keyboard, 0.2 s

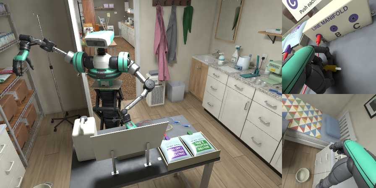R -775 388 1095, 0 100 0, -9 0 -100, 96, tips 15 -12 123, 21 106 124, 4 106 125, -13 107 122, -28 104 102. L -91 953 1049, 5 100 -8, -60 10 79, 0, tips 16 -34 106, 27 -55 107, 7 -44 66, -9 -41 60, -21 -40 54. Base. Camera 1754, -1 46 89, 100 2 0

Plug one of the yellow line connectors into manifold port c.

L> a6 r12 s4 i1 q3 j1 x1 thumb 1 0 -1 middle 0 0 -1 ring 0 0 -1 little 0 -1 -1
